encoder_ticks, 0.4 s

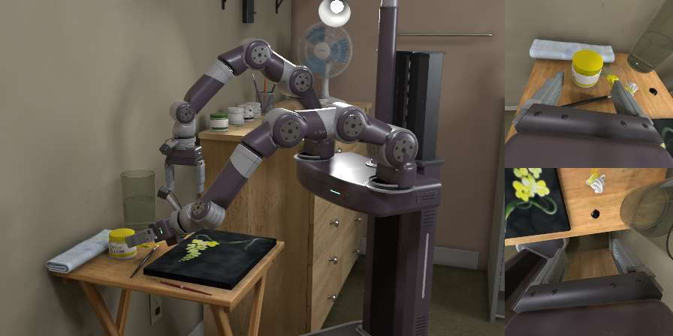R joints 2 27 19 86 0 47 132, 494 -208 820, -1 0 -100, 71 -70 -1, 85. L joints -7 64 15 63 109 45 38, 670 -39 752, 52 -74 -43, -82 -57 -2, 88. Torso joints 556. Camera 1033 1349 1278, -43 -87 -24, -90 44 0
2075,2361,2265,3032,2047,2587,3551,85,1966,2776,2223,2770,3287,2561,2479,88,556

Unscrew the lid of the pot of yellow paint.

2070,2372,2268,3024,2048,2576,3609,85,1961,2785,2225,2762,3320,2558,2483,88,556
